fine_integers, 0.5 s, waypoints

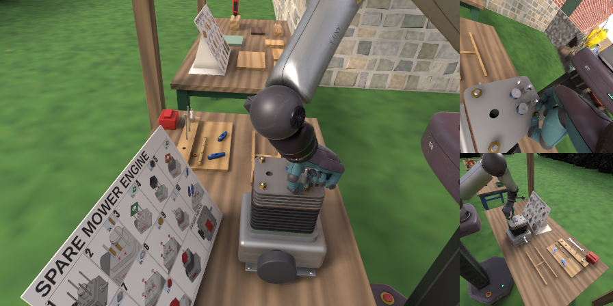R 376 0 215, 0 0 -100, -85 -53 0, 6, tips 17 32 107, 18 61 109, 6 44 67, -9 40 59, -22 40 53. Base. Camera 512 459 628, 3 -81 -59, -100 -6 3
37607,4,21502,-27477,15143,5,577,1736,3153,10711,1812,6108,10891,645,4353,6723,-938,4005,5934,-2151,3960,5347,0,0,0

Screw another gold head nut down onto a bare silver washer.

37511,59,21607,-30131,9130,-56,470,1739,3273,10643,1807,6124,10824,655,4321,7425,-1035,3996,6585,-2066,3950,5929,-11,-19,3
